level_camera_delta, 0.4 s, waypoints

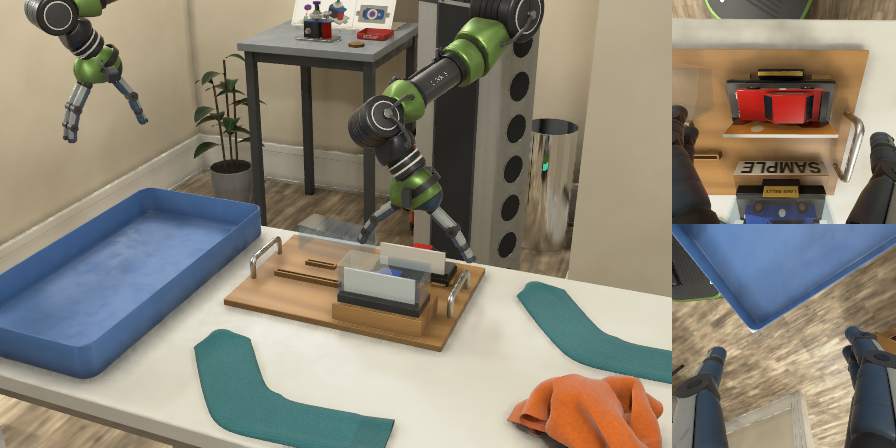R -447 484 1495, 0 100 0, -77 0 -64, 126, tips 0 -75 146, 12 74 147, -12 74 147. L 124 640 1254, 2 100 5, 88 0 -48, 126, tips 0 98 130, 12 -99 131, -12 -95 133. Base. Camera 705, -1 42 91, 100 2 0

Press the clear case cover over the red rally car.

R500500500 L496497502t500494504i500506503m500503502 B500500500
